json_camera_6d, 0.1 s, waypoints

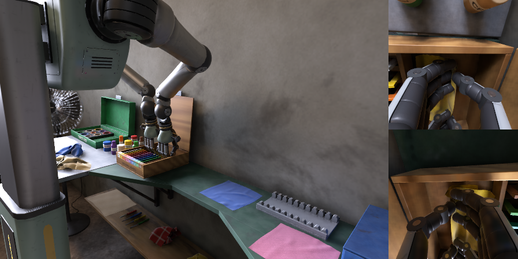R -113 131 1201, 11 92 37, -70 34 -63, 0, tips 0 -5 143, 23 4 145, 0 11 148, -23 4 145. L -193 111 1283, 12 92 36, 71 -33 62, 0, tips 0 7 143, 23 -4 145, 0 -9 147, -23 -4 145. Base. Camera 454, 2 -97 -24
{"right": {"position": [-0.113, 0.131, 1.201], "rotation": [0.703, 0.187, -0.686, -0.702, 0.336, -0.628], "gripper": 0.000, "thumb": [0.000, -0.005, 0.143], "index": [0.023, 0.004, 0.145], "middle": [0.000, 0.011, 0.148], "ring": [-0.023, 0.004, 0.145]}, "left": {"position": [-0.193, 0.111, 1.283], "rotation": [-0.695, -0.185, 0.694, 0.709, -0.333, 0.622], "gripper": 0.000, "thumb": [0.000, 0.007, 0.143], "index": [0.023, -0.004, 0.145], "middle": [0.000, -0.009, 0.147], "ring": [-0.023, -0.004, 0.145]}, "base": [0.000, 0.000, 0.000]}

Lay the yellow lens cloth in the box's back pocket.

{"right": {"position": [-0.112, 0.134, 1.203], "rotation": [0.704, 0.188, -0.685, -0.700, 0.345, -0.625], "gripper": 0.000, "thumb": [0.000, 0.000, 0.141], "index": [0.023, 0.004, 0.145], "middle": [0.000, 0.003, 0.144], "ring": [-0.023, 0.005, 0.145]}, "left": {"position": [-0.192, 0.113, 1.285], "rotation": [-0.695, -0.187, 0.694, 0.708, -0.344, 0.617], "gripper": 0.000, "thumb": [0.000, 0.003, 0.141], "index": [0.023, -0.004, 0.145], "middle": [0.000, -0.004, 0.145], "ring": [-0.023, -0.004, 0.145]}, "base": [0.000, 0.000, 0.000]}
